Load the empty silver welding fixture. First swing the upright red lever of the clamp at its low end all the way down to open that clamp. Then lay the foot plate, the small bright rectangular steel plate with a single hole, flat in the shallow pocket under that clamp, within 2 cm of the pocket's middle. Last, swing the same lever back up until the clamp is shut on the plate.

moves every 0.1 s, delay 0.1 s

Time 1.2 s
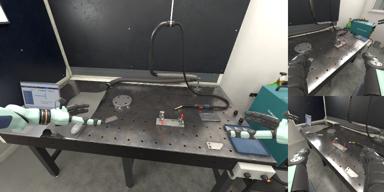C533 R609602353445543571580505560152t500408677i515590678m485590678e598530243 L433610376571543556566486426152t500592677i515409678m485409678e410530268

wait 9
R500500501 L500501501500500501500
R498503505499500499500t500504500i500497500m500497500 L499504507501501504500t500496500i500504500m500504500
R496506510497500499500t500507500i500493500m500493500 L499508514503502508500t500493500i500508500m500508500
R494509514496500498500t500510500i500490500m500490500 L499512521504503512500t500490500i500510500m500510500
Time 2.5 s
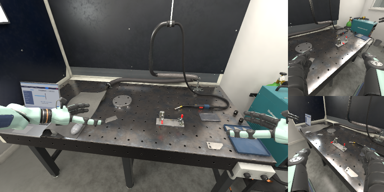C533 R608604355445545570580505560151t500412677i515586679m485586679e598530245 L432611379569546556566492425151t500588677i515414678m485414678e409531270

R493510516495499498500t500510500i500490500m500490500 L499515525504504515500t500490500i500510500m500510500
R493511518495499498500t500509500i500490500m500490500 L498515527504505517500t500491500i500510500m500510500
R493512520494500497500t500507499i500490499m500490499 L497517529505505517500t500493500i500510500m500510500
R491513521494500497500t500506499i500490499m500490499 L498517530505506517500t500494500i500510500m500510500
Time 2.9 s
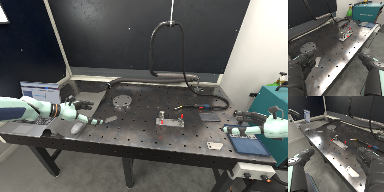C533 R605609362446552566580507560125t500425677i515573678m485573678e601531250 L431618390561558554560511421126t500576677i515427678m485427678e408533279

R490513522494500497500t500506500i500490500m500490500 L497517529504506518500t500494500i500511500m500511500
R491514523493500497500t500507500i500490500m500490500 L498517529504506518500t500493500i500511500m500511500
R491514524493500496500t500508500i500489500m500489500 L498517529504506518500t500493500i500511500m500511500
R490515524493500496500t500508500i500489500m500489500 L498517529503507518500t500492500i500511500m500511500
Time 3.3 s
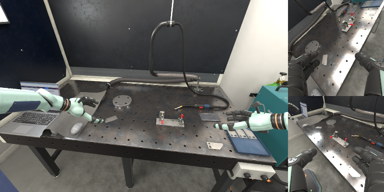C533 R602614370447559561580510560108t500431677i515562678m485562678e603533255 L430625401552568552548527417107t500569677i515439678m485439678e407535286

R490515524493500496500t500508500i500489500m500489500 L498517529502507518500t500492500i500511500m500511500
R491515524493500497500t500508500i500488500m500488500 L498518529502507517500t500491499i500511497m500511497
R491515523493499497500t500509500i500488500m500488500 L498518529502508517500t500491500i500511492m500511492
R490515523494499497500t500509500i500488500m500488500 L497518529502508517500t500491500i500511487m500511487
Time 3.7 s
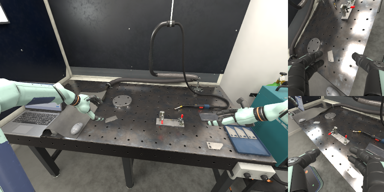C533 R597622381450569553579512559080t500443677i515546678m485546678e606537268 L429634415538578549527541413079t500557677i515455675m485455675e409540301

R490514524494500496500t500509500i500489500m500489500 L498517529501508517500t500491500i500510485m500510485
R491514524493500496500t500509500i500489500m500489500 L498517529501509517500t500490495i500510490m500510490
R490515524493500496500t500510500i500488500m500488500 L498518530500509517500t500490490i500510495m500510495
R490516523493500497500t500511500i500488500m500488500 L498518530500509517500t500490486i500510499m500510499
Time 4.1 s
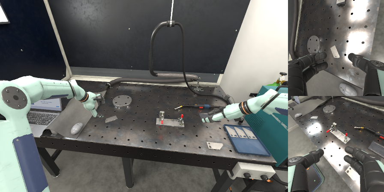C533 R593628391453576545580514559055t500454677i515532678m485532678e606541280 L427641427525586545505546411053t500544672i515469661m485469661e415546315

R490515524494500497500t500511500i500488500m500488500 L498518529500509517500t500490486i500506499m500506499
R491515524494500497500t500511500i500489500m500489500 L498518529499509517500t500490492i500505500m500505500
R490515523494500497500t500511500i500495500m500495500 L498518529498510516500t500492496
R490515523494500497500t500511500i500496500m500496500 L499519529498510516500t500494499
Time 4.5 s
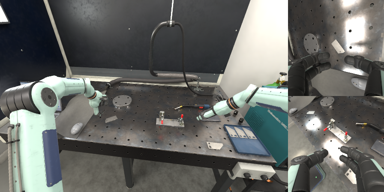C533 R590634400456581538580516558031t500466677i515520678m485520678e604546290 L426648438512590542484543411035t500533659i515476660m485476660e422552325

R490515523494500497500t500511500 L498520529498510516500t500495500
R491515522495500497500t500502499i500497499m500497499 L499520529498511516500
R491515521496500497500t500509496i500491497m500491497 L498521529497511515500t500496499i500502499m500502499
R491513519497500498500t500503500i500500501m500500501 L498522528497511515500t500499500i500499500m500499500
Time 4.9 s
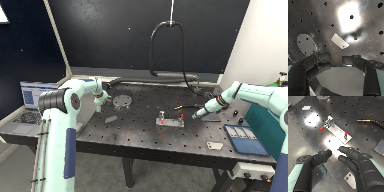C533 R586640409459586531581518556018t500476676i515517678m485517678e600552303 L425657450497593538461534414028t500527659i515477660m485477660e431564338

R492512516498500499500i500502501m500502501 L498524528496512515500t500499500i500499500m500499500
R493511514t500500502 L499526526496512513500i500499500m500499500
R494511512 L498528524497512511500
R494509510 L497529519498511509500
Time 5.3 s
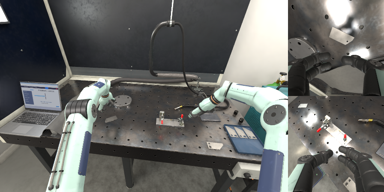C533 R582646416460587529581518556014t500480676i515517678m485517678e596559313 L424669463485593533439517422027t500526658i515477660m485477660e439589352

R494508509 L498530514499511506500
R496506508 L499526510499509504500
R497505506 L499520508499507503500
R498502503 L500511504500504501500
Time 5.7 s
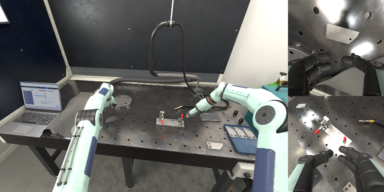C533 R580649420460587529581518556014t500480677i515517678m485517678e595562316 L423679467482593533428511431026t500526658i515477660m485477660e440604356

R499501501
L500499500
hold
hold
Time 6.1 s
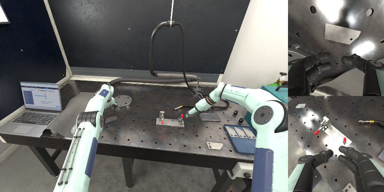C533 R580649420460587529581518556014t500480677i515517678m485517678e595563316 L423681468483593533428511432026t500526658i515477660m485477660e440604357

R496501508 L499506500
R491502516 L499511499
R486504523 L499518499500499500500
R483504526 L499519499
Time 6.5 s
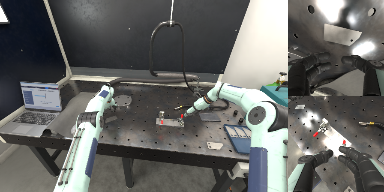C533 R577650426460587529581518556014t500480677i515517678m485517678e592567321 L423685468483593533428511431026t500526658i515477660m485477660e440606357

R482505530 L499518498
R482506532 L499516499
R482509531500500500500 L500513500
R484511528 L500510499
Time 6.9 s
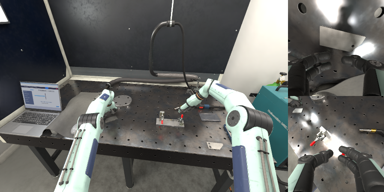C533 R569653439460587528581519556014t500480677i515517678m485517678e585581332 L423692467483593533428511431026t500526658i515477660m485477660e440608357

R489517518 L501505496500499500500
R495521509 L502502493500497500500
R500521502 L502501489499493500500
R501518499 L501501487499489500500
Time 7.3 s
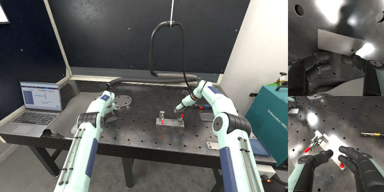C533 R566661444460587528580519556014t500480677i515517678m485517678e582591337 L423693465481593532432511428026t500525658i515477660m485477660e440605357

R503512496 L501501485500486500500i500500501
R506506491502500501500 L500501484500483500500t500500501
R508501487504500502500 L502501483500482501500
R509500484505500503500 L503502483499482501500
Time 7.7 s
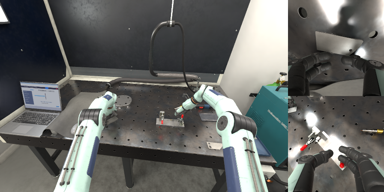C533 R568664441459586530580519557014t500480677i515517678m485517678e585588335 L423693459475593528447512416026t500525658i515476660m485477660e444600356

R509500483506500503500 L504501483500482500500
R510501482506500503500 L505501484500482500500
R510503482506500504500 L506501484500482500500
R509505483506500504500 L509501484499483500500
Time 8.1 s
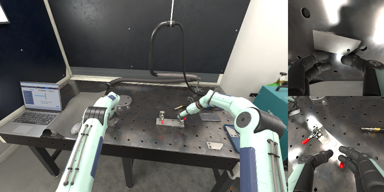C533 R571665434455582537580517558014t500481677i515517678m485518678e594578327 L424693453469592521470512405028t500524659i515471663m485477660e449597355

R509507484506500504500 L510502484499485500500i500508497
R508507486506500503500 L511502485499487500500i500513495
R507508488505500503500 L511503487498490499500i500518492
R507508490504500503500 L512502489498493499500i500523490
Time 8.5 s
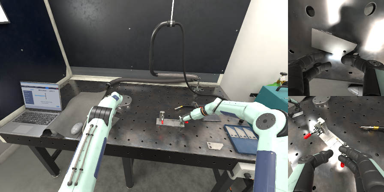C533 R575668428451575545579516559014t500481677i515517678m485518678e606574318 L426692448464592514495513401035t500525659i515459666m485477660e455597355

R505507492503500502500 L509498493498500499500i500528488
R504504494502500502500 L506493497498507499500t500500499i500531486
R502497496501500501500 L506487499497511499500i500535483
R502492498m500501500 L508481498496513499500i500537481
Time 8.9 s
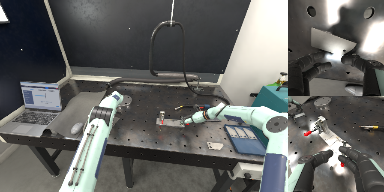C533 R576669426450572547578515560014t500481677i515517678m485517678e611574315 L427691447465593512492510401026t500525658i515476660m485477660e455596354

R501492500 L506483498495516499500i500512494
R498496502499500500500 L501492499494518498500i500491506
L501498500493519498500i500486509
L502496499494518498500i500489506
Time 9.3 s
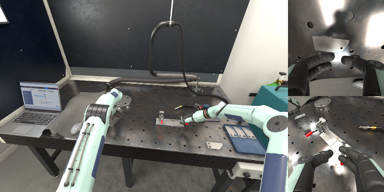C533 R576667426450573547578516560015t500480677i515517678m485518678e609574316 L429686447470594513468503405023t500525658i515483657m485477660e452591353

L504495498494518498500i500494503
L503497498494518498500
R500500500m500499500 L505498499494518498500
R500500500 L506497499495518498500
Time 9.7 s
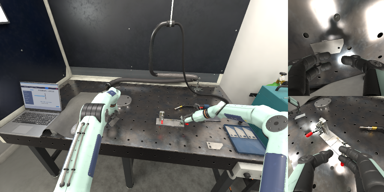C533 R576667426450573547579516560015t500480677i515517678m485518678e609574316 L430685446476596512444496417026t500525658i515477660m485477660e448590353

L505497498495519498500
L504497498495519498500
L504498498496518498500
L505497499496518498500
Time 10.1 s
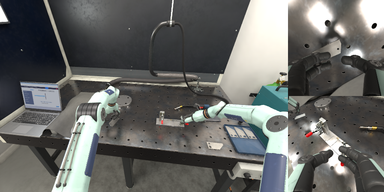C533 R576667426450573547579516560014t500480677i515517678m485517678e609573316 L433684445481598512424493436026t500525658i515477660m485477660e445589353

L504497498496518498500
L504497499497519498500
L504497498497519498500
L505497498497519498500
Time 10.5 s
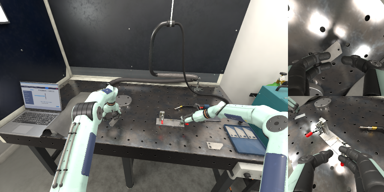C533 R576667426450573547579516560014t500480677i515517678m485517678e609573316 L435682445487599511409493459026t500525658i515477660m485477660e442588352

L504497498497518498500
L504497499497518498500
L504497499498519497500
L505498498498519497500
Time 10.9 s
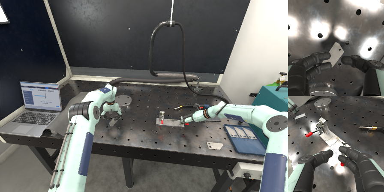C533 R576667426450573547579516560014t500480677i515517678m485517678e609574316 L437681444493599510401494486026t500525658i515477660m485477660e439588352

L504498498498517498500
L504498498499516498500
L503498499499514498500
L502498499499511498500
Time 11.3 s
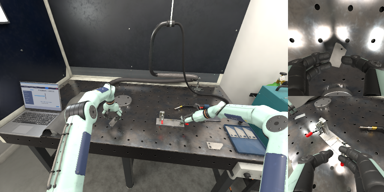C533 R576667426450573547579516560014t500480677i515517678m485517678e609574316 L438680443498600509401497510026t500525658i515477660m485477660e436588352

L502499500500507499500
hold
hold
hold
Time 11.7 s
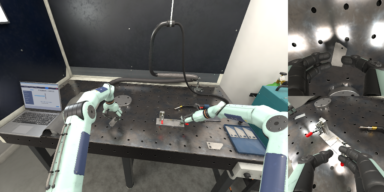C533 R576667426450573547579516560014t500480677i515517678m485517678e609574316 L439680443500600509401498516026t500525658i515477660m485477660e435588351

L499503502499503500500t500501500i500499500m500499500
L498505504499505500500t500504500i500495500m500495500
L498508506499507501500t500508501i500492500m500492500
L498507507499508501500t500510502i500490501m500490501
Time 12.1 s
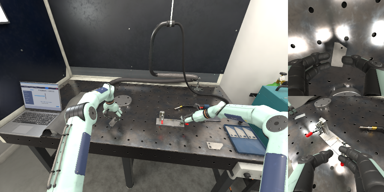C533 R576667426450573547579516560014t500480677i515517678m485517678e609573316 L438682445500600508402498521031t500528658i515474660m485474660e435590352

L499509507499509501500t500510504i500489505m500490505
L497509508499509500500t500506504
L497510508499509500500
L498510507499508501500
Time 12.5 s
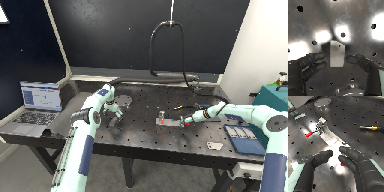C533 R576667426450573547579516560014t500480677i515517678m485517678e609573316 L437686448500600506406498535054t500539663i515462665m485463665e437603356

L499510505500506501500
L499510503500504500500
L499509502
L499509501t500501500
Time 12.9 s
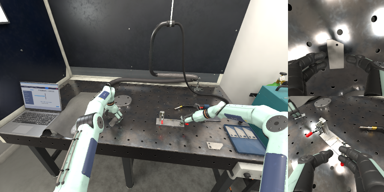C533 R576667426450573547579516560014t500480677i515517678m485517678e609573316 L437689450500600506409498541054t500538663i515462665m485462665e439609357

L500507500t500501501
L501505500
L502502499499500500500
L504501498
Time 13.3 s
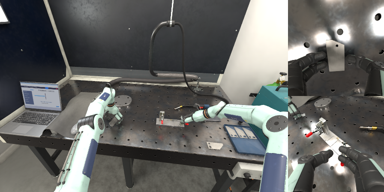C533 R576667426450573547579516560014t500480677i515517678m485517678e609574316 L437692450500600505409498541055t500539664i515462665m485462665e439611358

L508501497498500500500
L511500495498500500500i500499501
L513501495498500500500
L514501494497500500500
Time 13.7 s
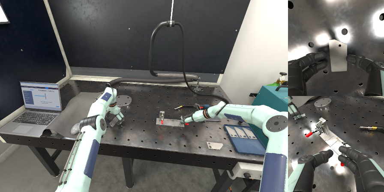C533 R576667426450573547579516560014t500480677i515517678m485517678e609574316 L441692448500600503409499541055t500540664i515462665m485462665e441612358

L512501495
L509501496
L503501498
L499502500
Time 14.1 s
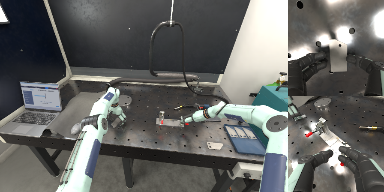C533 R576667426450573547579516560014t500480677i515517678m485517678e609574316 L445692446500600501409499541055t500540664i515462665m485462665e443611358

L498503501
L498503501
L498503500
Li500501500
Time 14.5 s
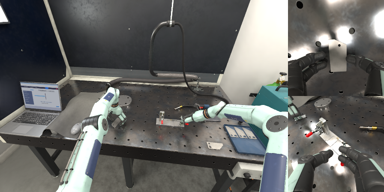C533 R576667426450573547579516560014t500480677i515517678m485517678e609574316 L444692447500600501409500541055t500539664i515461665m485462665e443612358

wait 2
L498503500i500504495m500503495
L497503501i500506495m500505495
Li500505496
L497502501i500504499m500504499
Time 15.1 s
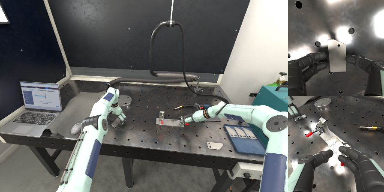C533 R576667426450573547579516560014t500480677i515517678m485517678e609574316 L444693447500600501409499541050t500538663i515465661m485466661e443613358

Lt500502501i500505500m500505500
Li500505500m500505500
Li500505500m500505500
Li500505500m500501500
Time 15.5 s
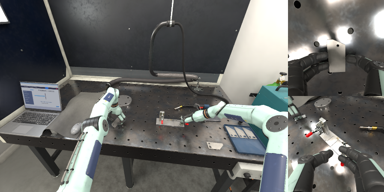C533 R576667426450573547579516560014t500480677i515517678m485517678e609574316 L443693447500600501409499541045t500538663i515471660m485471660e443614358

Li500505500m500499500
L499500500t500495496i500502499m500503499
L499498500t500487493i500507496m500508497
L499496500t500481491i500512494m500513495
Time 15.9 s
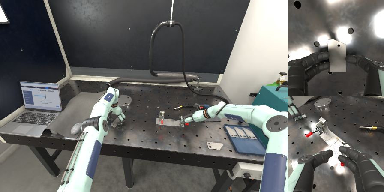C533 R576667426450573547579516560014t500480677i515517678m485517678e609573316 L443693447500600500409500541040t500536661i515472661m485475659e443614358

L500493500t500482492i500515493m500511495
L501490499t500485492i500519491m500508497
L501488499t500484492i500524489m500507498
L501488499t500484493i500525489m500505500
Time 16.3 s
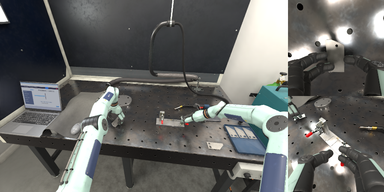C533 R576667426450573547579516560014t500480677i515517678m485517678e609573316 L444689447500600501409500541032t500532659i515468662m485487654e443611358

hold
L500497500499500500500
Li500526487
hold
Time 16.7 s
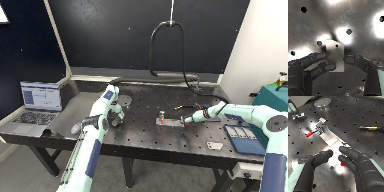C533 R576667426450573547579516560014t500480677i515517678m485517678e609573316 L444688447500600500409500541030t500532660i515469663m485490655e444613358

hold
hold
L500504498
L500509497
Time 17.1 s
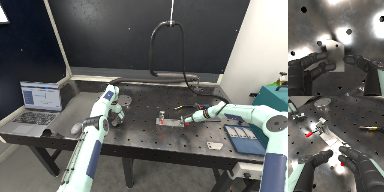C533 R576667426450573547579516560014t500480677i515517678m485517678e609573316 L444689446500600500409500541030t500532660i515469663m485490655e443612358

L500510496
L500508496
L500505498
L500503500i500527486
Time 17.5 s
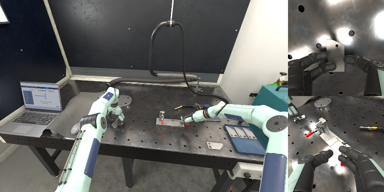C533 R576667426450573547579516560014t500480677i515517678m485517678e609574316 L444692445500600500409500541030t500532660i515469663m485490655e442609357

hold
hold
L500502500t500487495i500520492
Lt500496498i500507497
